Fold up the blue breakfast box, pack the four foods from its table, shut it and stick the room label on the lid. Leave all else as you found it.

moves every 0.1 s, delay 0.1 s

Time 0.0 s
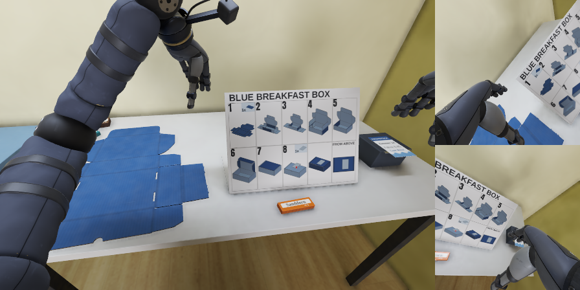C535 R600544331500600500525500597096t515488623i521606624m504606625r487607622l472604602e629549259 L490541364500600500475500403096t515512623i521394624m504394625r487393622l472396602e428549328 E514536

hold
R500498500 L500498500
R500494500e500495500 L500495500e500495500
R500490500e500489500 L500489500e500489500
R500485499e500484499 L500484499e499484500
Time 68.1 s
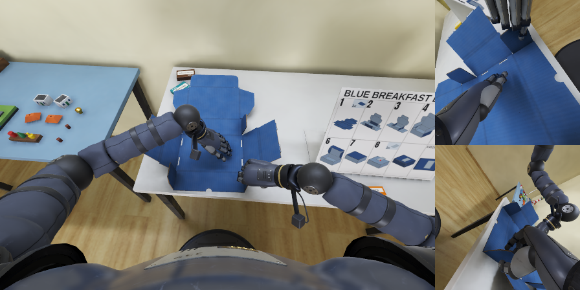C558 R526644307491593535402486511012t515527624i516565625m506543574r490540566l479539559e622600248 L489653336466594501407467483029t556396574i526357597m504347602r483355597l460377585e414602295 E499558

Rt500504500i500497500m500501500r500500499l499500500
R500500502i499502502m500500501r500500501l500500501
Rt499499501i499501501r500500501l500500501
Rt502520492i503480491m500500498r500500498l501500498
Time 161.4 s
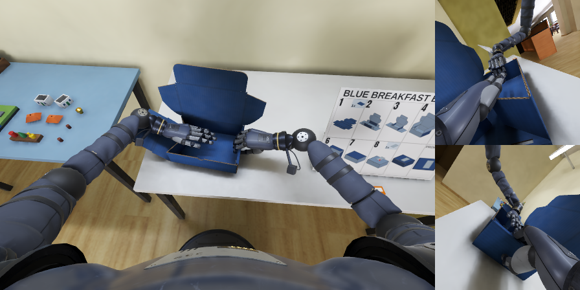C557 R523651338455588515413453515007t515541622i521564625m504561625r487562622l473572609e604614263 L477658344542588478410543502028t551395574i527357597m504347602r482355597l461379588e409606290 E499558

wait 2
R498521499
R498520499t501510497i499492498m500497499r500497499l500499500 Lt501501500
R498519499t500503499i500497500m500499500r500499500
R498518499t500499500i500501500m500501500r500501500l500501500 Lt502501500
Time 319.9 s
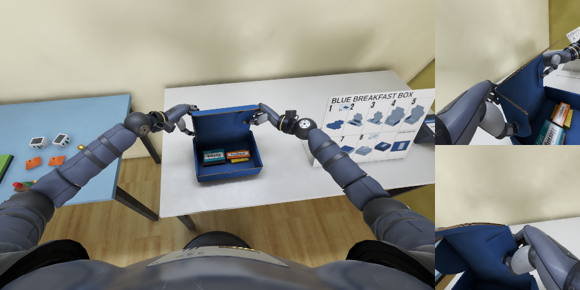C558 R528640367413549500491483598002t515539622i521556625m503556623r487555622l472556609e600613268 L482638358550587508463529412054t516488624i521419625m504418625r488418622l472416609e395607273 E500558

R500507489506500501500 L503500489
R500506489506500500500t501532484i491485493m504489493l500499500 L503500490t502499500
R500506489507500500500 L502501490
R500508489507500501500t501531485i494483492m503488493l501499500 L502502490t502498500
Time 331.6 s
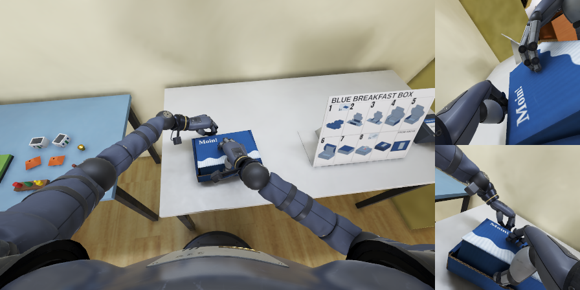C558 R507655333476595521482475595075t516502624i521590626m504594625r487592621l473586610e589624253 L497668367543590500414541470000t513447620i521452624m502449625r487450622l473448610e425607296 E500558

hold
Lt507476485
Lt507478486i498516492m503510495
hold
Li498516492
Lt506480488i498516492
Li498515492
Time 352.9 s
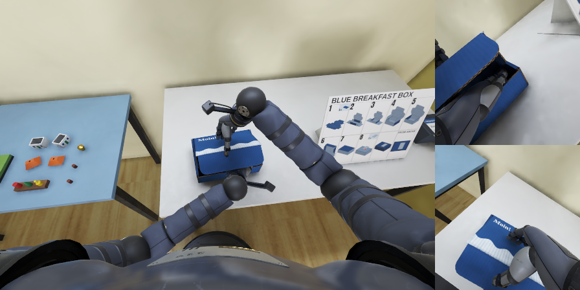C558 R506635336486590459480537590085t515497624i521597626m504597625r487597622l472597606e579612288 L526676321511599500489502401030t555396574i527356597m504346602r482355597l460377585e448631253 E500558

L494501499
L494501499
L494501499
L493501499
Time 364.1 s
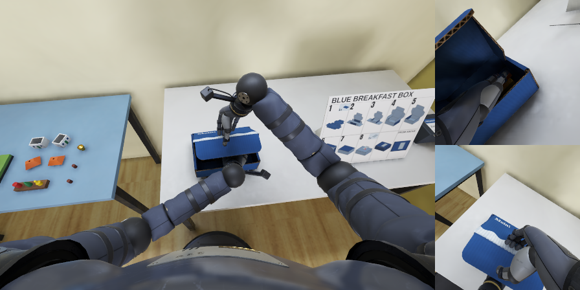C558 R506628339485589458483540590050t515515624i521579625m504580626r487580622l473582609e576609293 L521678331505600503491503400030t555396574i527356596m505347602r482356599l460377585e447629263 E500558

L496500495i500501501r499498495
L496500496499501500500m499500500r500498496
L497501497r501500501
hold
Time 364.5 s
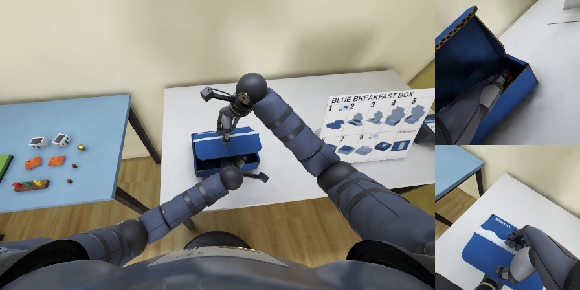C558 R506628339485589458483540590050t515515624i521579625m504580626r487580622l473582609e576609293 L519678329504600502489503401030t555396574i527356596m504346602r482354595l460376584e445629262 E500558

Li499501502l500501501
hold
Li499501501
L499499499i499504504m501500500
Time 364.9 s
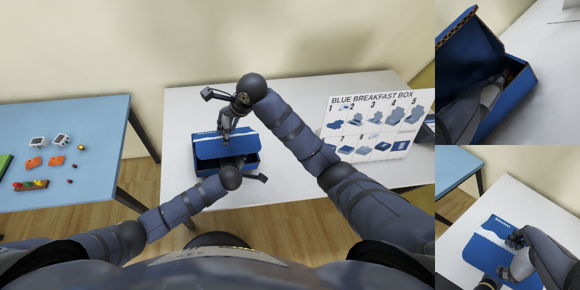C558 R506628339485589458483540590050t515515624i521579625m504580626r487580622l473582609e576609293 L519678329504600502489503401030t555396574i527356596m504346601r483355597l460377584e445629262 E500558

L499496498500500499500i499502501l500502501
L499492494501501499500i499500499m500501500l500501501
L498489485502502497500i500498497
L497487477503504496500i501497496l500499500
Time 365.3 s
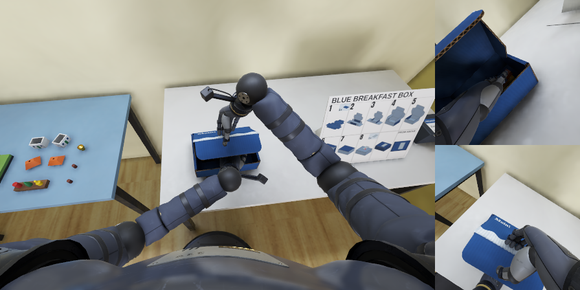C558 R506628339485589458483540590050t515515624i521579625m504580626r487580622l473582609e576609292 L519675327505600504488504401028t555396574i526360601m504347602r483355597l460378586e442629259 E500558

L494487471503506497500
L491487470502507497500e474499485
L487487471501508499500e471497488
L485488473501509501500l500500499e471496490
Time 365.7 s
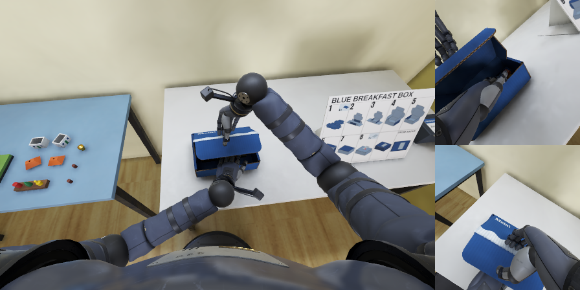C558 R506628339485589458483540590050t515515624i521579625m504580626r487580622l473582609e576609293 L515669315511599507480509403028t555396574i526360601m504347601r483355597l460377586e430630252 E500558

L483488475501510501500
L480489476501510502500l500500499
L475491480500509503500
L472494483499508503500
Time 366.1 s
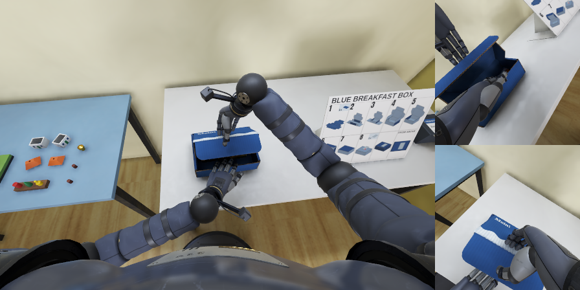C558 R506628339485589458483540590050t515515624i521579625m504580626r487580622l473582609e577609293 L507664304509599508465510407028t555396574i526360601m504347601r483355597l460377585e416626248 E500558

L470496485499507502500
L469497487499507502500
L469497487499507503500e464479500
L471497487499507503500
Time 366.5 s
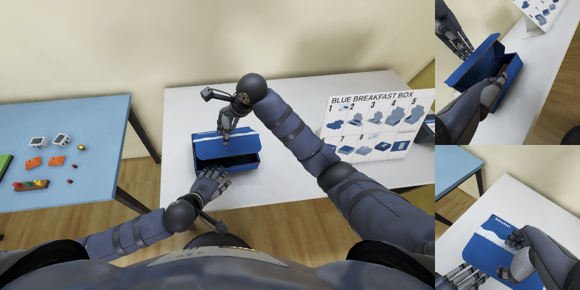C558 R506628339485589458483540590050t515515624i521579625m504580626r487580622l473582609e577609293 L493662297506600506455508411028t555396574i526360601m504347601r483355597l460377585e400618246 E500558

L475497490499506503500
R500500500 L482498493499504502500
L491499496
hold
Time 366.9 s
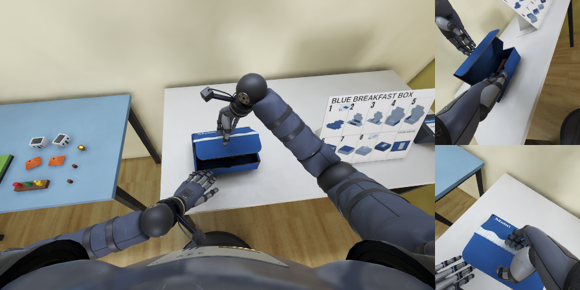C558 R506628339485589458483540590050t515515624i521579625m504580626r487580622l473582609e577609293 L483661293503600505448505415028t555396574i526360601m504347601r483355597l460377585e391612246 E500558

hold
hold
L500500500
Lt501500500
Lt515512507i499503503m500503504r500501501
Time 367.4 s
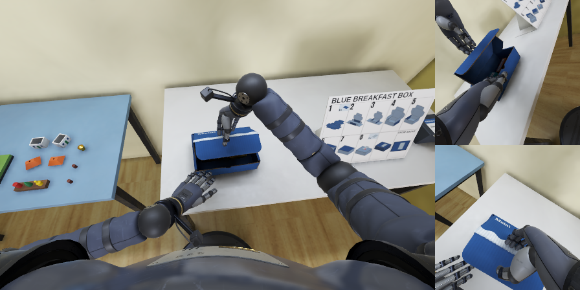C558 R506628339485589458483540590050t515515624i521579625m504580626r487580622l473582609e577609293 L483661293503600504448505415028t555396574i526360601m504347601r483355597l460377585e391612246 E500558

Lt523539525i497516514m500516514r501507508l501502503
Lt508567541i496524518m500526518r503518516l504508509
Lt469586543i496525515m500537517r504526518l508512513
Lt441578524i498519509m500527510r503527515l509514513
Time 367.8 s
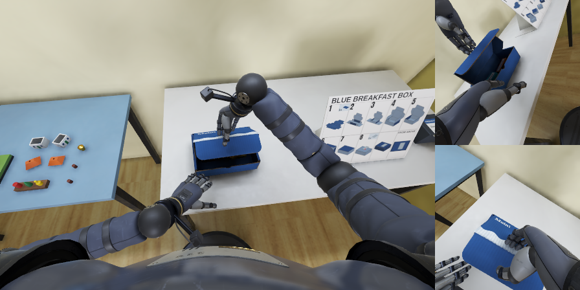C558 R506628339485589458483540590050t515515624i521579625m504580626r487580622l473582609e576609293 L483661293503600504448505415068t567463617i522384620m504376621r486374614l465385593e391612246 E500558

Lm500518504r502519508l507508507
Lt474523497l503504503
Lt491508498l501503502
Lt496503499
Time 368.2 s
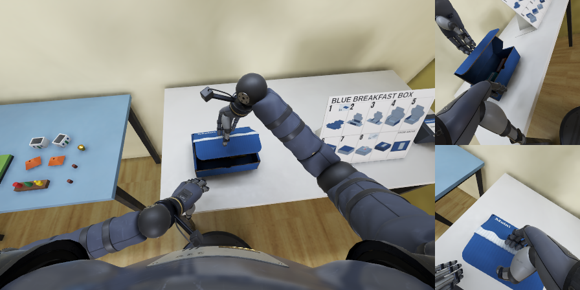C558 R506628339485589458483540590050t515515624i521579625m504580626r487580622l473582609e577609293 L483661293503600504448505415096t517512623i521394624m504393625r487392621l471395602e391612246 E500558

Ll501500500
hold
hold
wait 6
L488494509500500497500t500495502i500504502m500505501r500506500l500502501
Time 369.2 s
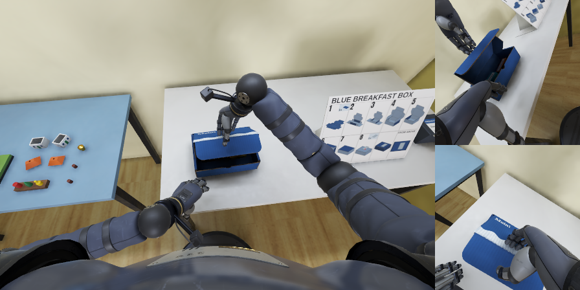C558 R506628339485589458483540590050t515515624i521579625m504580626r487580622l473582609e577609293 L483661293503600504448505415096t515512623i521394624m504394625r487393621l472397603e391612246 E500558

L476487518500499494500t500490502i500510502r500505500l500504502
L468484525500499492500m500511500r500511500l500504502
L465483527500499491500t500491500i500508500m500511500l500505502
L465481528499499490500t500490500i500509500m500511500r500512500l500505502
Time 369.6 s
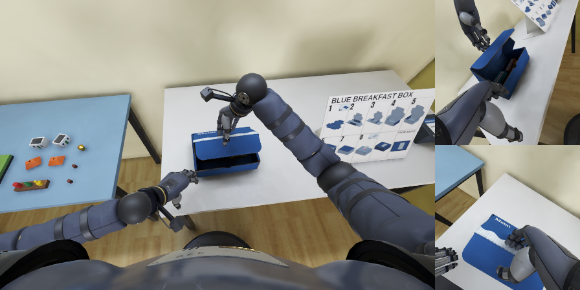C558 R506628339485589458483540590050t515515624i521579625m504580626r487580622l473582609e577609292 L471655303514599504449511414081t515502625i521405626m504405626r488404622l473405607e378598248 E500558

L467481530499499490500t500496500i500502500m500499500r500505500
L477483535500498490500t500481500i499510500m500504499r500506500l499503501
L489484540501498489500t500497500i500503500m500505500r500504500
L502487543501498489500t500500499i500503500m500505500
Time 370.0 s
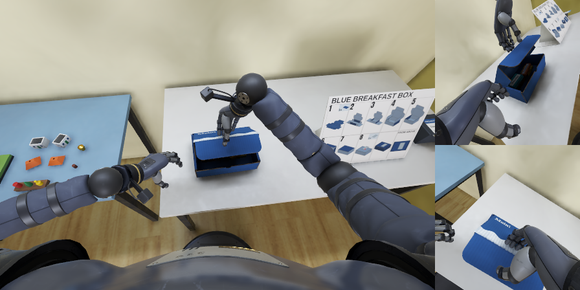C558 R506628339485589458483540590050t515515624i521579625m504580626r487580622l473582609e577609293 L462647319530595504454518413059t515487625i521415626m504411625r488412622l473413610e371584253 E500558

L511490544501498490500t500504499i500498499m500499500l499496499
L516491543501498490500m500499500
L517491541501498490500t500501500m500501500
L519495535501498492500i500501500l501500500e515511525
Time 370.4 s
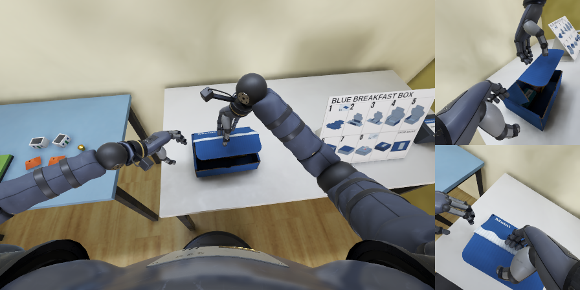C558 R506628339485589458483540590050t515515624i521579625m504580626r487580622l473582609e576609293 L468642337544589506460526412064t515491624i521413625m504412625r488413622l472410609e376589264 E500558

L520499526501498494500t499500500i500502500m500503500r500501500l501503500
L520503515500499496500t500499500l500501500
L519507506t500498500i500503500m500503500r500502500l500502500
L518509501t500494500i500504500m500501499r500502500
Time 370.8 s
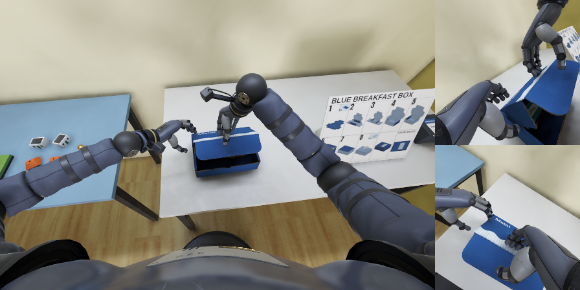C558 R506628339485589458483540590050t515515624i521579625m504580626r487580622l473582609e577609292 L478643345550586507462528412061t515491624i521415625m504415625r488415622l473412609e383595271 E500558

L517509500t500496500m500503500r500503500l500504500
L511508498501500500500t500492500i500504500r500504500l500504500
R500501500t500496500i500504500m500504500r500504500l500504500 L505508495502500500500t501482498i500510500m500506500
R500506498504500500500t500494500i500505500m500505500r500505500l500502500 L501509494t502474495i500514499m500508499
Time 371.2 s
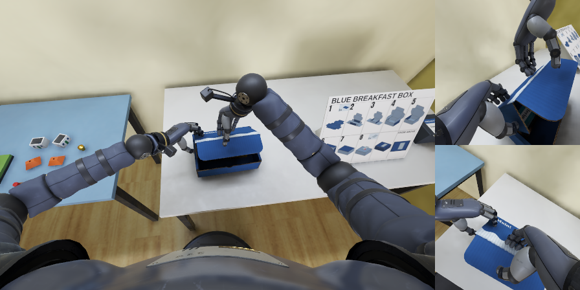C558 R506629339485590459483539591054t515513624i521582625m504582626r487582622l473585609e577609292 L482648344550586508462530412042t514478624i521422625m504420625r488419622l473417609e387601270 E500558

R499511495508500501500t500496500i500503500m500503500r500503500l500503500 L501510494502500500500t502486498i500508499m500504499r500505500l500505500
R500513494510500502500t500492500i500507500m500507500r500507500l500507499 L501510495503500501500t501499501i500505500m500505500r500510500l500510500
R500516494510500502500t500497500i500503500m500503500r500503500l500504500 L501510495503500501500t500507502m500504500r500511500l500511500
R500519495509501502500t500490500i500510500m500510500r500510500l500508498 L500506496t500507501r500508500
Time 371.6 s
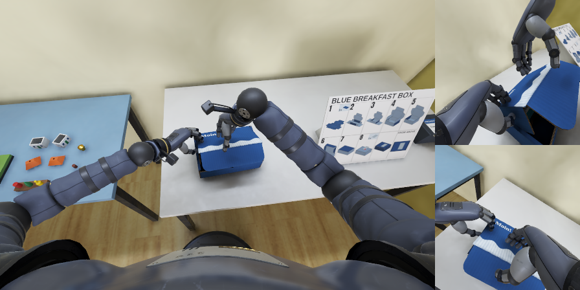C558 R506634337484594471482526595066t515506624i521587625m504588626r487588622l473590609e581613286 L483651342549586511462533413030t515472623i521429625m504426625r488428622l473427609e388604266 E500558

R500522495509501501500t500497500i500503500m500503500r500503500l500501500 Lt500502500i500502500m500503500r500505500l500505500
R500520496507500501500t500492500i500508500m500508500r500507500l500506498 Lt500512501i500490500m500494501r500489500l500490500
R499515497504500501500i500505500 L500501500t500511501i500489500m499493500r500488500
R500508499r500504500 Lm499493500l500490500
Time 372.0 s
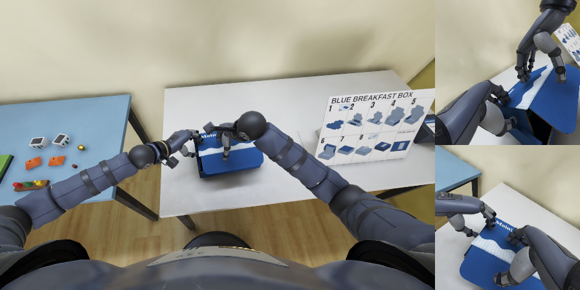C558 R506643336482596480482516597083t515498624i521596626m504596626r487596622l473595607e584616279 L482652342549586511462533413047t515483624i521421625m504421625r488423622l473421610e388604266 E500558

R500503500501500500500 Li500499500
Rl499502499 Lm500501500
hold
hold
hold
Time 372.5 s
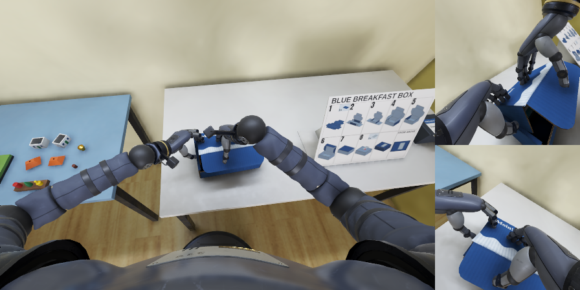C558 R506643336482597481482516597086t515496624i521597625m504597626r487597622l473595607e584617278 L483652342549586511462533413051t515486624i521420625m504420625r488420622l472418610e389604266 E500558

L500499500
L500499501
hold
hold
hold
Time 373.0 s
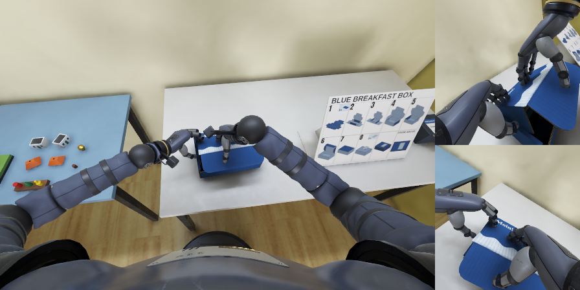C558 R506643336482597481482516597086t515496624i521597625m504597626r487597622l473595607e584617278 L483652342549586511462533413051t515486624i521420625m504420625r488420622l472418610e389604266 E500558

R501499500 L497486504t500495500i500505500m500505500r500505500l500503500
R502499500 L494475509501502500500t500491500i500509500m500509500r500509500l500507500
R502500500 L496479517503508501500t500488500i500512500m500512500r500512500l500510500e491476524
R502500500500499500500 L500490523504513502500t500496500i500502500m500501500r500505500e495470537
